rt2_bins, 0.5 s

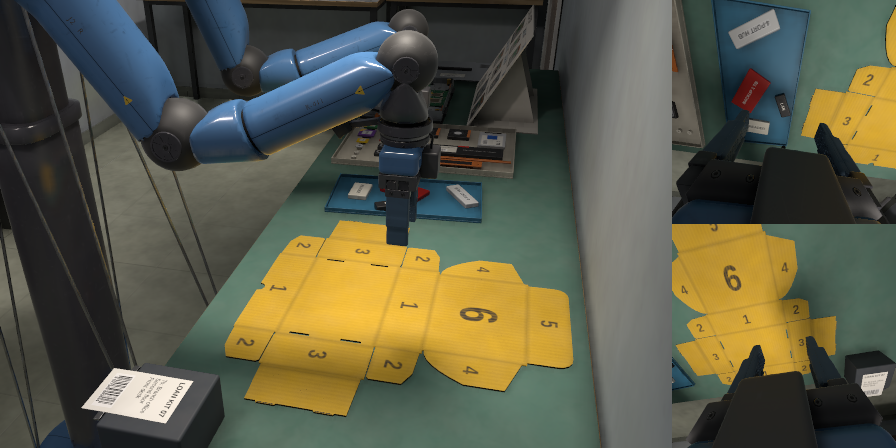R 569 -151 220, 0 0 -100, 0 -100 0, 60. L 496 311 158, 0 0 -100, 0 -100 0, 94. Base. Camera 697 -961 657, -23 85 -47, 97 25 -2

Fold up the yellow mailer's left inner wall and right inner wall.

0 82 56 87 128 128 129 255 100 94 102 129 128 129 130 128 128 128
